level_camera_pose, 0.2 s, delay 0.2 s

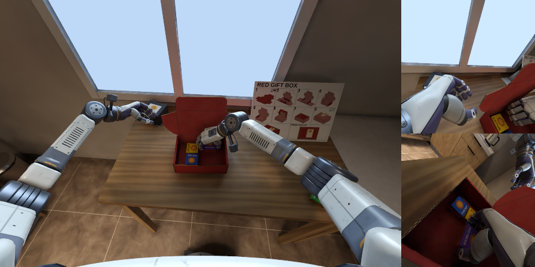R 44 650 458, 6 98 17, -100 6 1, 53, tips 15 13 124, 21 80 125, 4 80 125, -13 80 121, -27 82 109. L -216 521 527, 76 64 -6, -8 0 -100, 28, tips 15 -25 125, 21 -69 125, 4 -68 125, -12 -69 122, -28 -71 109. Base. Head 0 50. Camera 709, 0 77 64, 100 0 0
R511663365506598517400506501053t500500500i500500500m500500500r500500500l500500500 L446630382576564494492500400028t500500500i500500500m500500500r500500500l500500500 B500500500 E500500

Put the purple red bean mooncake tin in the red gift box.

R511671365506598517400506501038t500521497i500489499m500494499r500497500 Lt500500499
